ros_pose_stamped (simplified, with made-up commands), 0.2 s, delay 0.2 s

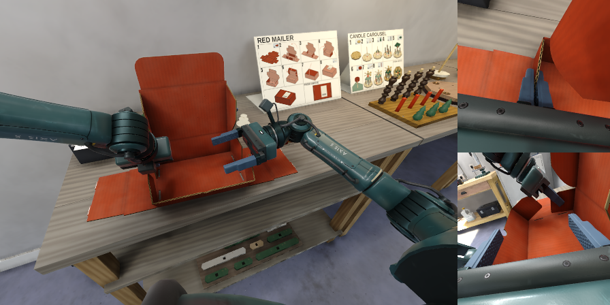R 470 -110 97, -4 99 -16, 100 3 -5, 106. L 538 64 48, 56 0 -83, 0 -100 0, 3. Base. Camera 110 -24 408, 74 -21 -64, -28 -96 0
right_pose: {position: {x: 0.4695, y: -0.1101, z: 0.0968}, orientation: {x: -0.541, y: -0.535, z: -0.439, w: 0.478}}
right_gripper: {position: 0.1060}
left_pose: {position: {x: 0.5376, y: 0.0639, z: 0.0478}, orientation: {x: -0.956, y: -0.001, z: -0.295, w: 0.001}}
left_gripper: {position: 0.0026}
base: {forward: 0.0000, left: 0.0000, turn_left: 0.000}

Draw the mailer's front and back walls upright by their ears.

right_pose: {position: {x: 0.4855, y: -0.1064, z: 0.0772}, orientation: {x: -0.541, y: -0.529, z: -0.442, w: 0.483}}
right_gripper: {position: 0.1020}
left_pose: {position: {x: 0.5375, y: 0.0643, z: 0.0411}, orientation: {x: -0.958, y: -0.001, z: -0.286, w: 0.002}}
left_gripper: {position: 0.0054}
base: {forward: 0.0002, left: -0.0001, turn_left: 0.000}
